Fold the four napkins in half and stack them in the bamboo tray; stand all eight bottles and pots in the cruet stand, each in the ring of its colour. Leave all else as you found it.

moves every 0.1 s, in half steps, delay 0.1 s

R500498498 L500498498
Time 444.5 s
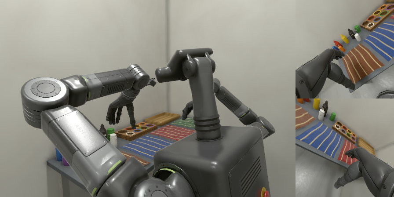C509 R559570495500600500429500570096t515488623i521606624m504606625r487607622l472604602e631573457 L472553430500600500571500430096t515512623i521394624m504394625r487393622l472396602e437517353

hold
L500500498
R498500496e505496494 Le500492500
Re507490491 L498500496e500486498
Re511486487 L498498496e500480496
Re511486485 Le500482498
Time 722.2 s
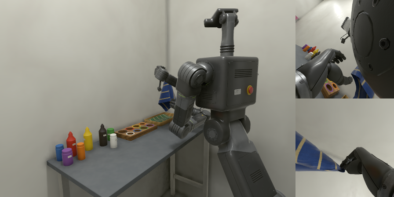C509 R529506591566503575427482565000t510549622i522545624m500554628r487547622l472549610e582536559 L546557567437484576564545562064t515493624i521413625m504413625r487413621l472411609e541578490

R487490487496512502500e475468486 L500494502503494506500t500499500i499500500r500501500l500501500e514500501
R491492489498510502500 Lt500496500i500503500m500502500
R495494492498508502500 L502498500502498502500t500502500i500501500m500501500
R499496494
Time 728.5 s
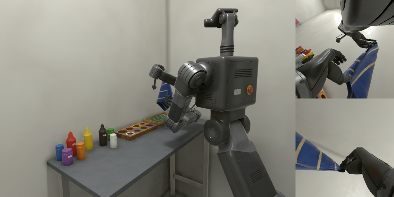C509 R526505588571505570432483571000t510550622i522545624m500554628r487547622l472549610e577531556 L535551576437472572556547568051t515486624i521421625m504420625r487420622l472418609e533573497

L489492515
L489490515
L489490513e491488513
L491492513e488486517
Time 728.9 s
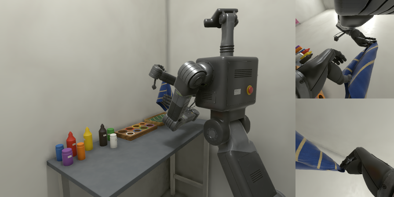C509 R527505588572505570432483571000t510550622i522545624m500554628r487547622l472549610e577531556 L532550579437472572556547568051t515486624i521421625m504420625r487420622l472418609e532571499

L491494511e489486515
L495496510
L497494506
L500496502
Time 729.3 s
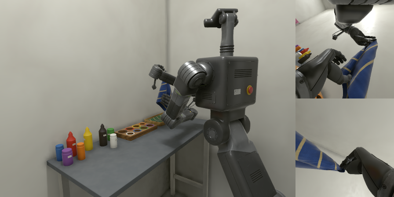C509 R526505588572505570432483571000t510550622i522545624m500554628r487547622l472549610e577531556 L531549581437472572556547568050t515486624i521421625m504420625r487420622l472418609e530569502

hold
hold
hold
hold
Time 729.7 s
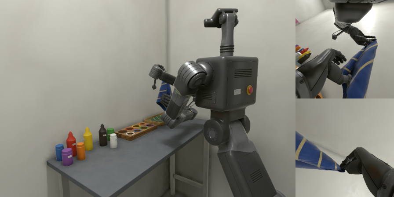C509 R527505588572505570432483571000t510550622i522545624m500554628r487547622l472549610e577531556 L531549581437472572556547568050t515486624i521421625m504420625r487420622l472418609e530569502

hold
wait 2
L500498502500502500500
L496498504500504498500t500499500r500502500l500502500
L492496505500508496500t500495500i500503500m500501500r500506500l500505500
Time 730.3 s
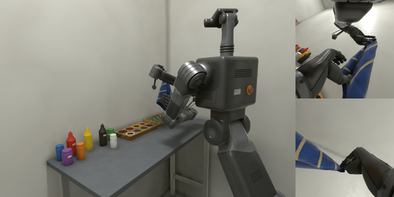C509 R527505588572505570432483571000t510550622i522545624m500554628r487547622l472549610e577531556 L530549582438473573558547567050t515485624i521421625m504420625r487421622l472420609e530569502

L489496507501510494500t500499500i500501500r500501500l500501500
L489498509501512494500t500496500i500502500m500501500r500504500l500504500
L489498509500512496500t500501500i501500500m500501500r500498500l500498500e476494498
L489498511498514496500i501500500e476496496
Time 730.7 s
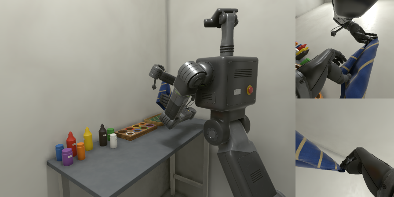C509 R527505588572505570432483571000t510550622i522545624m500554628r487547622l472549610e577531556 L528549583442475577564545563046t515483624i521423625m504421625r487424622l472423609e527569501

L489496511498514496500i500500501m500501500r500498500e483502490
L489498509501512494500i499500500e493508485
L492498505500510496500e497510488
L494498503500506496500e499510488
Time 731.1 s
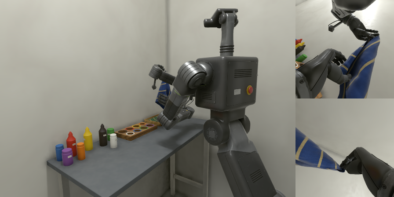C509 R526505588572505570432483571000t510550622i522545624m500554628r487547622l472549610e577531556 L525549586448477582571543556047t515484624i521423625m504422625r487422622l472420609e525570498

L496496504500504498500e503508490
hold
L502498500500502500500
hold
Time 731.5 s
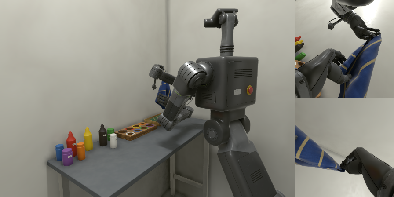C509 R526505588572505570432483571000t510550622i522545624m500554628r487547622l472549610e577531556 L525549586449477583572542555047t515484624i521422625m504422625r487422622l472420609e525571497

hold
hold
hold
hold
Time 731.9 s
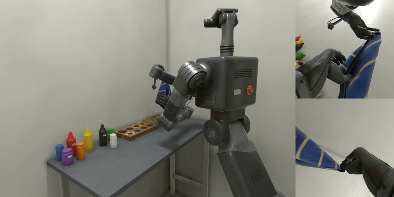C509 R526505588572505570432483571000t510550622i522545624m500554628r487547622l472549610e577531556 L525549586450477583572542555047t515484624i521422625m504422625r487422622l472420609e525571497

hold
hold
hold
hold
hold
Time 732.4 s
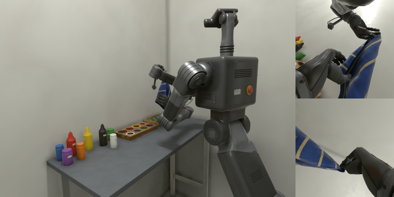C509 R526505588572505570432483571000t510550622i522545624m500554628r487547622l472549610e577531556 L525549586450477583572542555047t515484624i521422625m504422625r487422622l472420609e525571497

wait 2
L500498498t500499500r500504500l500504500
L500498496t501489499i500506500m500503500r500505500l500506500
L501498494t502477495i500512498m500506499
L503498492t503466490i500518496m500510498r500504500l500503500
